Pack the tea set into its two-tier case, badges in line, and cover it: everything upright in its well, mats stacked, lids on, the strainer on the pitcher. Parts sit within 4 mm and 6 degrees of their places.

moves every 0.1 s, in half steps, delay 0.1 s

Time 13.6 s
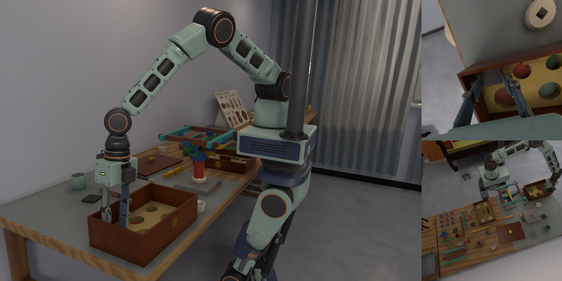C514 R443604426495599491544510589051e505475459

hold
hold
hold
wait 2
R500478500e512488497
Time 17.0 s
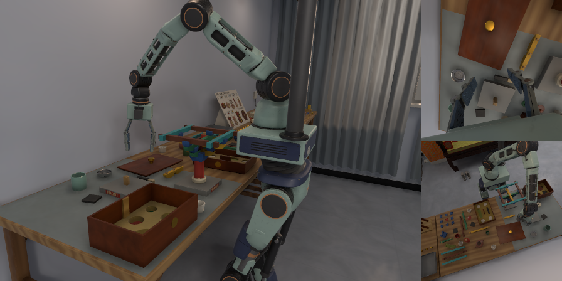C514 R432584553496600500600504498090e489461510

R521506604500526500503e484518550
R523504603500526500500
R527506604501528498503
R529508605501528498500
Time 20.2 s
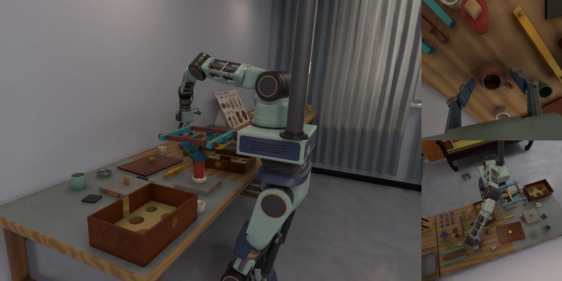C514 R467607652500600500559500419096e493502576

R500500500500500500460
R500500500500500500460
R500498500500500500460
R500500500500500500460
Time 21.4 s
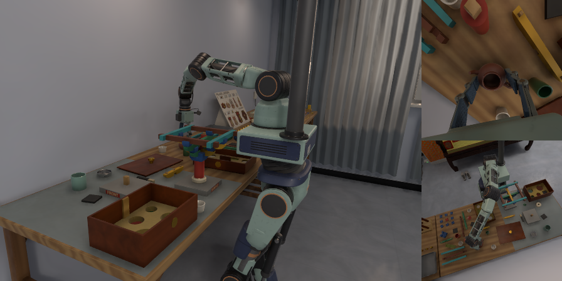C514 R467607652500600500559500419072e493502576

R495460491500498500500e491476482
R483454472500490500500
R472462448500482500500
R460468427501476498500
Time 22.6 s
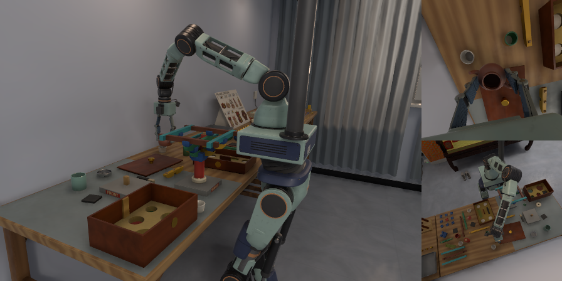C514 R444590606500600501593500462072e483475540

R461488398498466499500
R463488402498466499500
R463488399498466499500
R468490397498466499500e506480438
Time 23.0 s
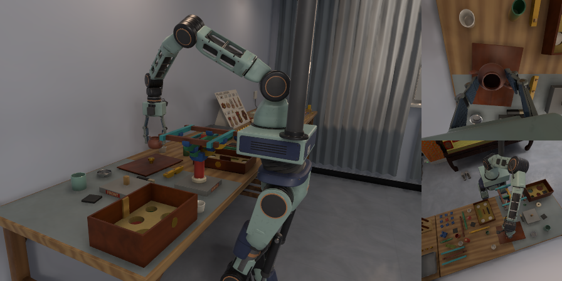C514 R436587584500600500599500487072e483469528

R471488399500466500500
R475490396500464500500
R478490396498464499500
R481492393498464499500
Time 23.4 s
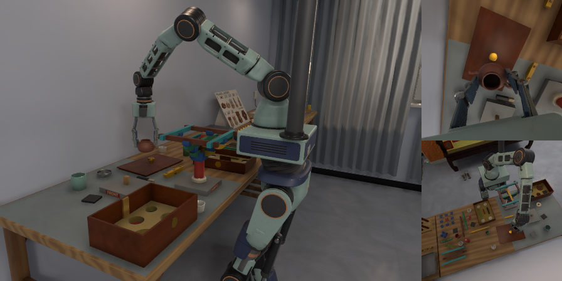C514 R429585558500600501599500517072e486465515

R485490395500464500500
R489492390500464500500
R495492393498464499500
R499494393498464499500e522484451
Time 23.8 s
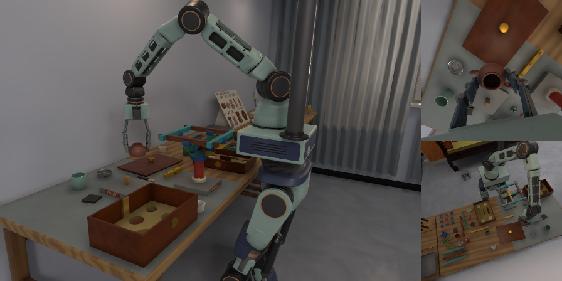C514 R428584538500600501592499540072e490461505

R503492394499464502500e525486450
R508494393500464500500e526486455
R510492393500464500500e527486460
R513494395498464499500
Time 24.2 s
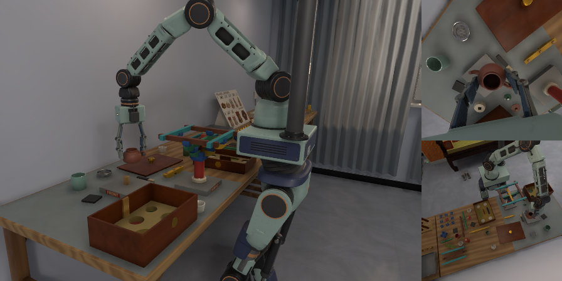C514 R429582515500600501577500563072e495458494

R519494393498464499500
R522496395500466500500
R526496397500466500500
R529496396498464499500
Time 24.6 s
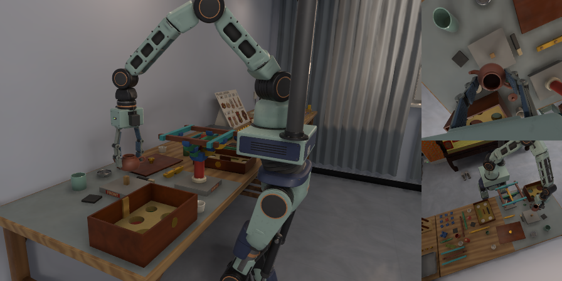C514 R434581491499600501558500582072e502455486

R531496400498466499500
R534498399500466500500
R537500398500466500500
R539500399500466500500
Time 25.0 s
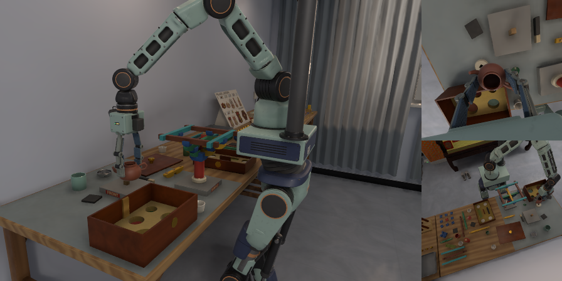C514 R441581470499600501535499594072e507454479

R540498399498466499500e529500463
R542500400498466499500
R544502401498468499500
R543504403499468502500
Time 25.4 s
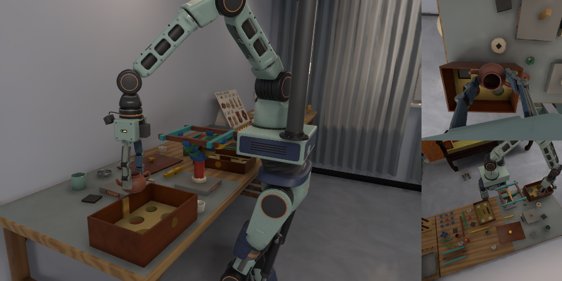C514 R452581445500600500507500600072e513454471

R545504404499466502500
R544508410500470500500
R539510416498472499500
R530518434498478499500
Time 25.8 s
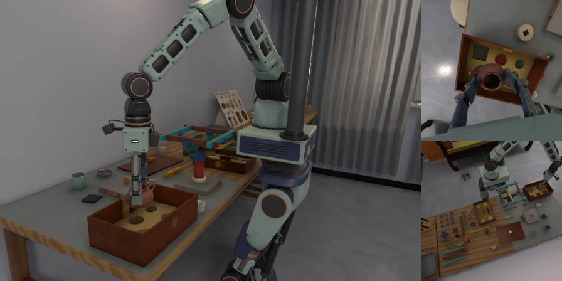C514 R461583426499600500484500599072e518457464

R522526455498484499500
R511542477
R504556493
R500554500500500500500
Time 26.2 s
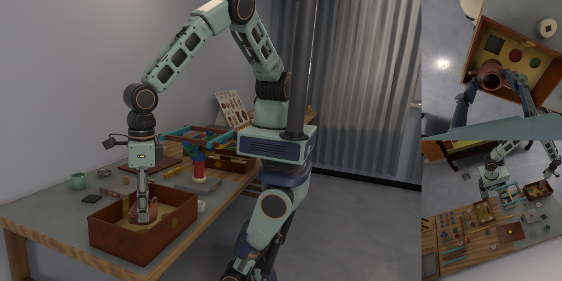C514 R463592422500600500480500598072e516463460

R499540502
R500520500
hold
hold
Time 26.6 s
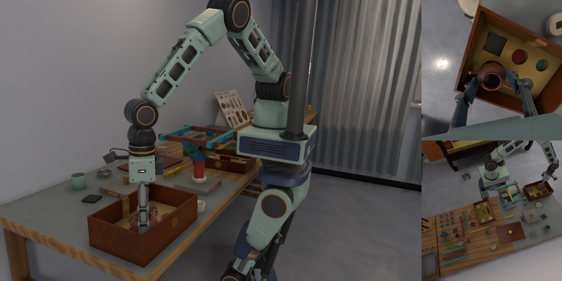C514 R463598422499600500479500598072e514466458

hold
R501508503501500503500
R501518503501498503500
R499518502
R500514500
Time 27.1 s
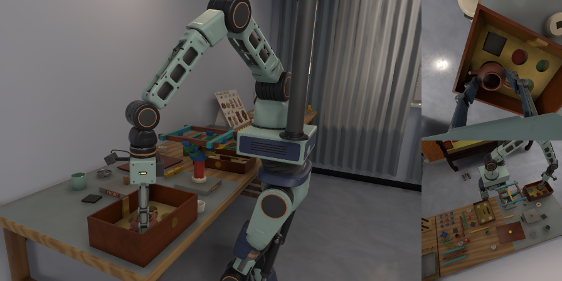C514 R463600422498600500479500598072e514467457

R500512500
R500514500
R500518500
R500518500
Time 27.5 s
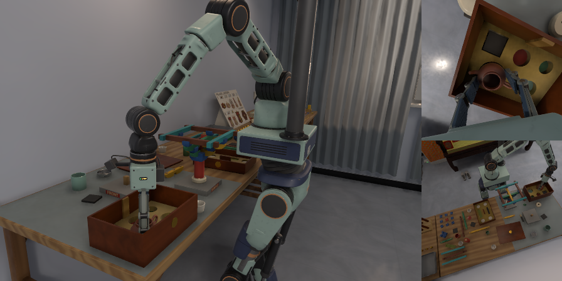C514 R463604422498600500479499598072e513469456

R500510500
R500502500
hold
hold
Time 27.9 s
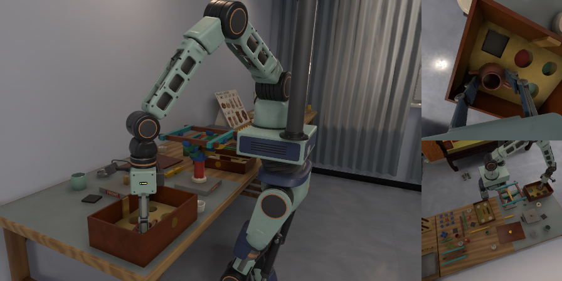C514 R463605422498600500479500598072e512470456

R500500500500500500510
R500500500500500500509
hold
hold
R500490500
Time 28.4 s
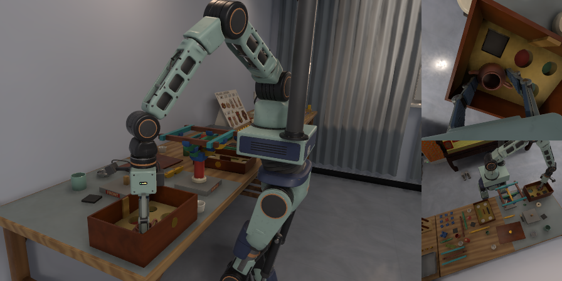C514 R463605422498600500479500598081e512470456

R500468500
R500446500
R499426502
R501426507e528458516
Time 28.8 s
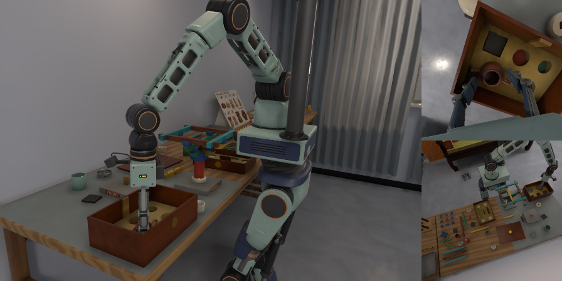C514 R463594422498600500479500598081e516463459

R503436512501500498500e523464516
R508454529503498495492
R510472556504496491500
R515482579503496488476
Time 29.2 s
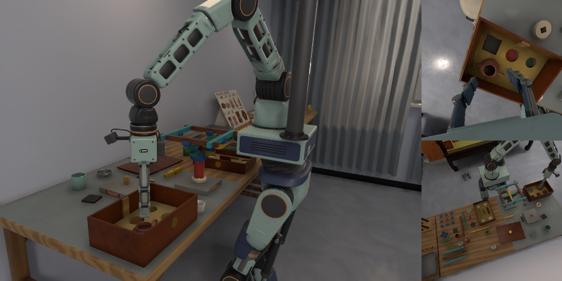C514 R464584427500600501478499598076e519456464

R520486595502494487500
R523492603503494486471
R521496604505494485500
R521502602505494485477
